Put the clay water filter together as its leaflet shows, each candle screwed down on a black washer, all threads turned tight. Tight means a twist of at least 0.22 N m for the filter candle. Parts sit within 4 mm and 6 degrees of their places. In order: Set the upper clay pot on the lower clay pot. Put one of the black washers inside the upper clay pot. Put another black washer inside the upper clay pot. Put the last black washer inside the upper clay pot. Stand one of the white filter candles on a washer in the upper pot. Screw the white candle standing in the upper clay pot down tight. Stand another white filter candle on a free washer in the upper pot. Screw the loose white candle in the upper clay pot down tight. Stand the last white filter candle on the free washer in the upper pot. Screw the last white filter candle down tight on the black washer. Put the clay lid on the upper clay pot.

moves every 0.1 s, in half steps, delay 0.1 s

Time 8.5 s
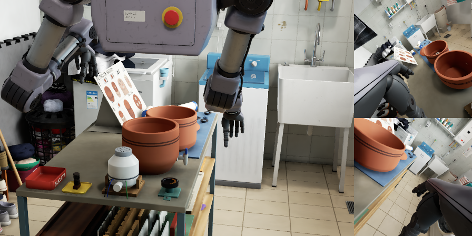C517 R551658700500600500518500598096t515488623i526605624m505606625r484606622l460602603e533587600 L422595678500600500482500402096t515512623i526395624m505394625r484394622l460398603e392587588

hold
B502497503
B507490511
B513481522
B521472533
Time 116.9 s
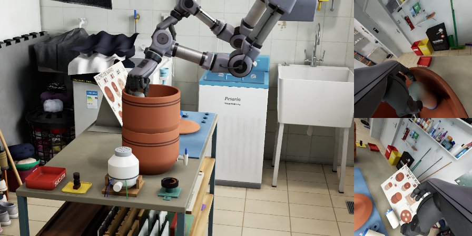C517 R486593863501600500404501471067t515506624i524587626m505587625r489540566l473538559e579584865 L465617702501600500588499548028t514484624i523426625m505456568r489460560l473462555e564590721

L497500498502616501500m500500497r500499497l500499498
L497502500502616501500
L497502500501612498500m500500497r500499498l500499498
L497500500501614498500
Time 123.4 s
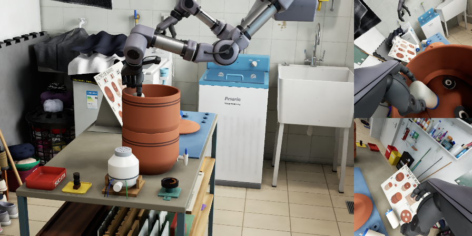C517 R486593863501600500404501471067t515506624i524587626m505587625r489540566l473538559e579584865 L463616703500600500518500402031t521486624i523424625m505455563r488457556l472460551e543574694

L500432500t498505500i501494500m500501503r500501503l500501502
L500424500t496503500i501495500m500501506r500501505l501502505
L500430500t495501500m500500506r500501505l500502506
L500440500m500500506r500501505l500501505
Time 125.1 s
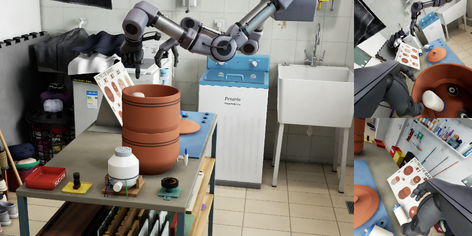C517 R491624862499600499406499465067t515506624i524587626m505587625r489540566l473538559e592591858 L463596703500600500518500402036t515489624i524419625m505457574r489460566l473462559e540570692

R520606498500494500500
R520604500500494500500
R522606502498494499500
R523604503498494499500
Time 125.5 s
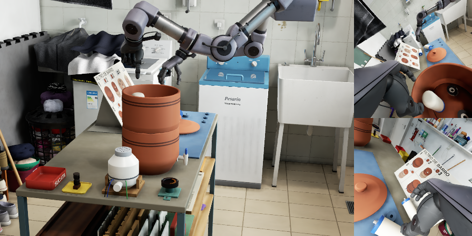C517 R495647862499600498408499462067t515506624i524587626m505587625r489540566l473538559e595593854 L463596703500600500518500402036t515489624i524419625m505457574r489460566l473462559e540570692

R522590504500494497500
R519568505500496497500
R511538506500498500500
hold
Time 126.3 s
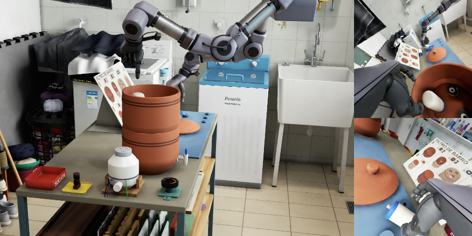C517 R499665863501600497409500458067t515506624i524587626m505587625r489540566l473538559e593593852 L463596703500600500518500402036t515489624i524419625m505457574r489460566l473462559e540570692

R501544498498498499500
R501550498
R501544498t500502500i500499500m500498500
R501536498t500506500i500495500m500495500
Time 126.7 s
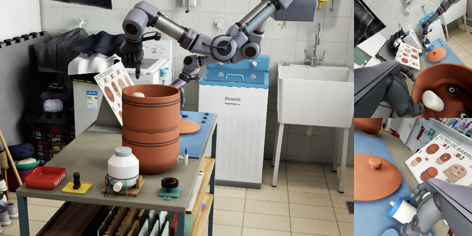C517 R500674863502600496410500457067t515506624i524587626m505587625r489540566l473538559e588593851 L463596703500600500518500402036t515489624i524419625m505457574r489460566l473462559e540570692

R500524500t500509500i499492500m500492500
R500512500t500510500i499490500m500490500
Rt500511500i499490500m500489500
Rt500510500i499489500m500489500
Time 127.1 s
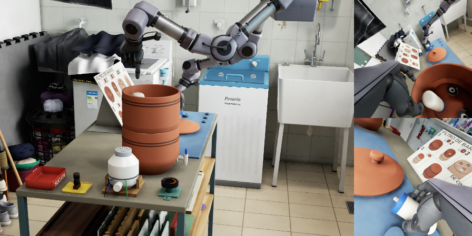C517 R500678862502600496410500457047t515515624i523578626m505578626r489540566l473538559e586593850 L463596703500600500518500402036t515489624i524419625m505457574r489460566l473462559e540570692

R500500500t500505499i500497499m500497499
Rt502521496i499492498m500492497r500500498l500500498
Rt503536490i499486496m500486494r500500497
R500496500t503538488i499483496m500483494r500500497l500500497 L500498503t500502500i500498500
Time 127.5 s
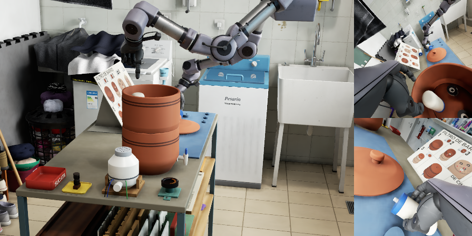C517 R500678862502600496410500457044t515517624i523576625m505575625r489540564l473538558e586593850 L463596703500600500518500402036t515489624i524419625m505457574r489460566l473462559e540570692

R498480499t504539487i498480495m500480493r500500497 L494496518501498498500t500503500i500496500
R497460495r500500497l500500498 L487496536502494497500
R487448475r500500497l500500498 L485494544504492495500
R478438447499496502500r500501497l500500498 L485492544504492495500
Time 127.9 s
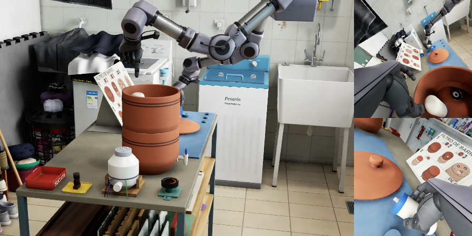C517 R499673861502600497410500457043t514518624i523575625m505575625r489540561l473538555e589593850 L462595708502600501521501402040t515491624i524416625m505457574r489460566l473462559e539570694

R473434431491482508500 L484490546504490495500
R473432428485468519500r500501497l500501498 L485488552505490494500
R472434429482458526500 L485488554503490492500
R470436425482452529500 L485488552503490492500
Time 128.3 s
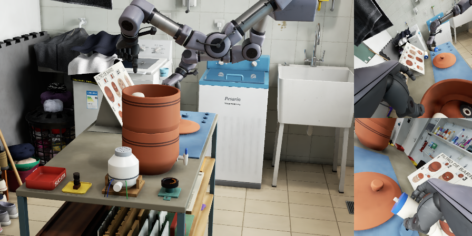C517 R493657844492599487421486441043t515518624i523575625m505575625r488542557l473538552e590594847 L459593720507600505528503404040t515491624i524415625m505457574r489460566l473462559e535568704

R468434424481450534500r500501499l500501499 L485486552503490492500
R470434425483448538500 L485486552503488492500
R471438427487450543500 L486486550503490492500
R469438423487450546500 L488484551503490492500
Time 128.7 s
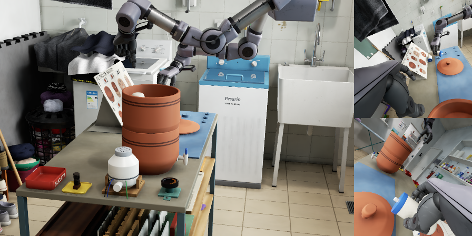C517 R487645830476593473449464421043t515518624i523575625m505575625r488543556l472539552e586593848 L456590730512599508535503407040t515491624i524415625m505457574r489460566l473462559e533566710

R466438420490450548500 L486484553502490491500
R468440424495452552500 L486482550501490493500
R468442424497454556500 L488482551501490493500
R468444421500456558500 L489482553502490491500
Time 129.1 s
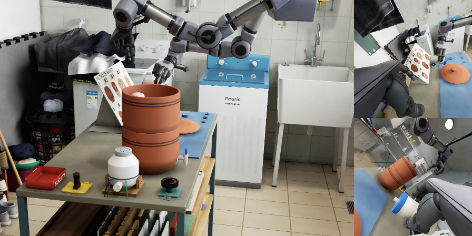C517 R479630810455576454503450414043t515518624i523575625m505575625r488543556l472539552e575591842 L453586742518598510543502410040t515491624i524415625m505457574r489460566l473462559e529561719

R465444419503458561500 L488482551502490491500
R466446420505464562500 L487480549502490491500
R465448419507468566500 L489482553502490491500
R465450419509472566500 L489482550500492490500
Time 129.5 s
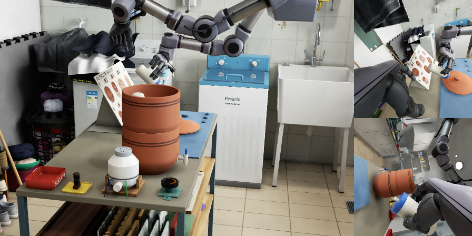C517 R471618792438552441547465419043t515518624i523575625m505575625r488543556l472539552e565588832 L451582754524596513550499413040t515491624i524415625m505457574r489460566l473462559e527555726

R462452419510478559500 L491482544501492493500
R460452418509484550500 L493482538501492493500
R466458427507490531500 L494486533501492493500
R472468442 L494488531501494493500
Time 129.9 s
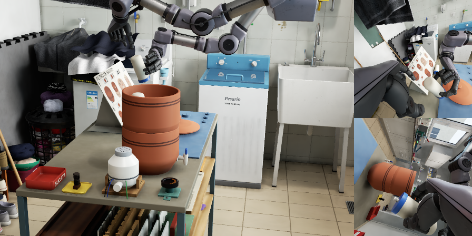C517 R463608777431534436565489425043t515518624i523575625m505575625r488543556l472539552e560585823 L449579761529595514554497416040t515491624i524415625m505457574r489460566l473462559e525551730

R483480466 L496490522501496496500
hold
hold
hold
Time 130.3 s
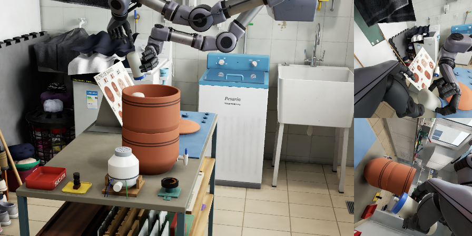C517 R460605771431533436566491425043t515518624i523575625m505575625r488543556l472539552e556582817 L449577765531594516556495417040t515491624i524415625m505457574r489460566l473462559e524547732

L507524501
L515546504
L518554506502500501500
L513546505500500503500t500498500i500502500
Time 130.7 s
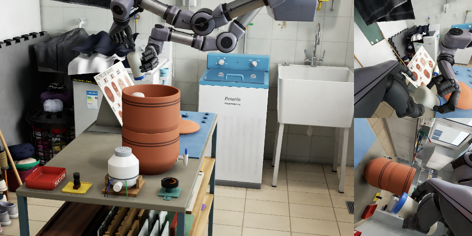C517 R461605771431533436566491425043t515518624i523575625m505575625r488543556l472539552e556582817 L451585766530594516556496417040t515491624i524415625m505457574r489460566l473462559e527553733

L511536506t500494500i499506500
L508524506t500491500i499509500
L503514502t500490500i499510500
Lt500491500i499511500
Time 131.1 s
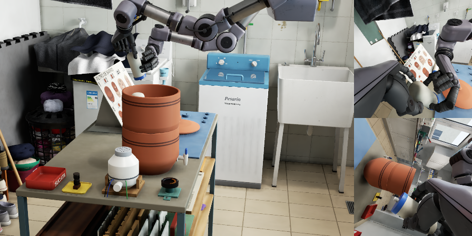C517 R461605771431533436566491425043t515518624i523575625m505575625r488543556l472539552e556582817 L453590767530594516556496417030t515485624i523423625m505457574r489460566l473462559e529556734

Lt501498500i500505500
Lt502483497i499518496m500500497r500500498l500500498
Lt503469491i497531489r500500497
Lt503464489i497535486m500500497r500500497l500500497
Lt504462487i497538484m500500497r500500497
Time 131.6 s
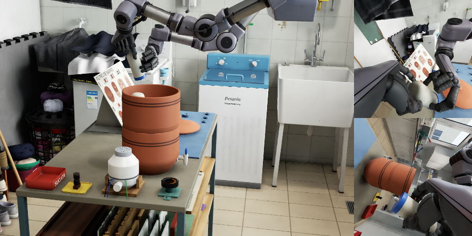C517 R461605771431533436566491425043t515518624i523576625m505575625r488543556l472539552e556582817 L453591767530594516556496417026t514482624i523426625m505457571r489460563l473462557e529557734

Lm500500497r500500497l500500498
Lt506462487m500500497r500500497l500500498
Lm500500497r500499497l500500498
Rt503530492i499484497m500485495l500501499
